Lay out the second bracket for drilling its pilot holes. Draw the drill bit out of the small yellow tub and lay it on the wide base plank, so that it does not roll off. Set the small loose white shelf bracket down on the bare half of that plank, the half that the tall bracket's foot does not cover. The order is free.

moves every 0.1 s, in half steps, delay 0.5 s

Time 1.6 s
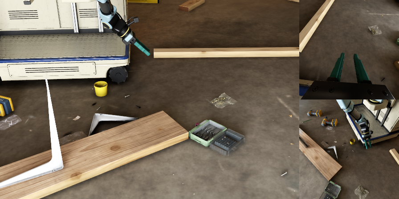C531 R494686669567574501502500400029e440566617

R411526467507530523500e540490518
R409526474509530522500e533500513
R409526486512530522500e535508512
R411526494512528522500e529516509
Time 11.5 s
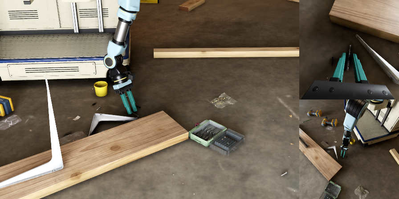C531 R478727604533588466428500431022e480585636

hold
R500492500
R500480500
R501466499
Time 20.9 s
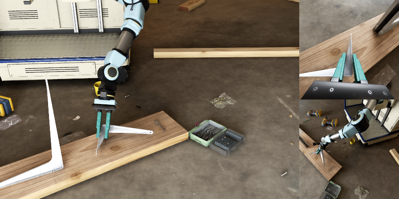C531 R452712535491578438401498512020e484610643

R499508501500500503500
hold
hold
hold
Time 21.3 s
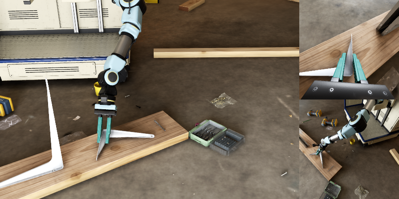C531 R452716533492577437401499512020e481613641

hold
hold
R500484506e511496509
R502468511500500500503e522486515
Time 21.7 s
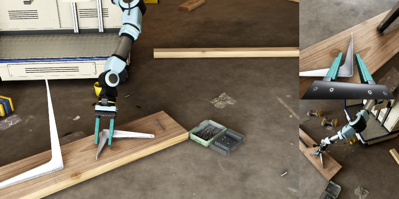C531 R452717533491577437401498511042e480614641

R503456516e527472518
R500446521500500500511e530464518
R500438530e538460530
R497436541500500500516e541462536
R493438546e539462537
R492444548500502500518e536468540
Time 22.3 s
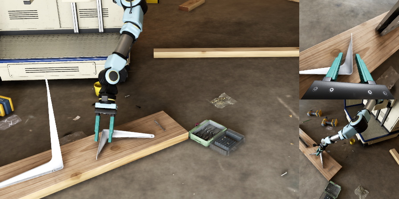C531 R452714534491577437401498511042e483612643

R491458543
R491466532
R493482520
hold
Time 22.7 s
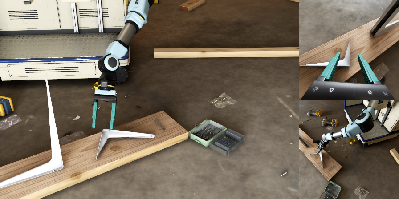C531 R452702541492577437401498511062e491604649

hold
hold
hold
hold
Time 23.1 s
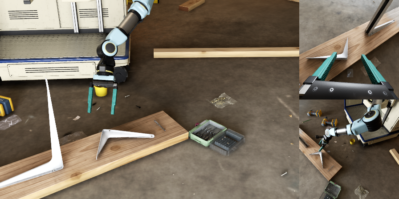C531 R450691550491577437401498512080e497598657

hold
hold
R500498500
hold
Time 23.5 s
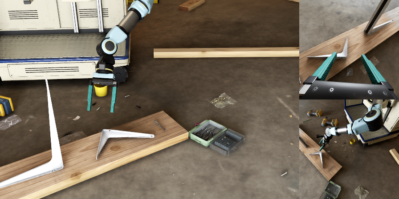C531 R450691551491577437401498512080e497598657

hold
hold
hold
hold
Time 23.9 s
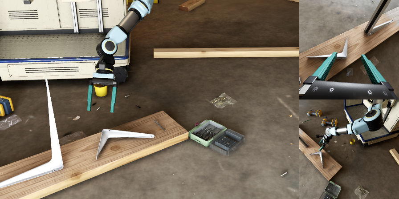C531 R450691551491577437401498512080e497598657

done
